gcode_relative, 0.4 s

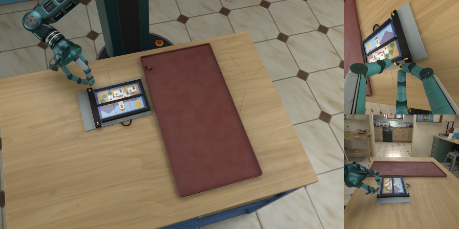R 276 -377 53, 59 16 -79, -76 -24 -61, 17, tips 0 -33 152, 8 4 153, -8 4 153. Base. Camera 907 -517 1028, -32 29 -90, 58 81 5

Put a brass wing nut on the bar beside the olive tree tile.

G91 G1 X1.5 Y-3.1 Z-1.0 A0.0 B0.0 C0.0 S2.5
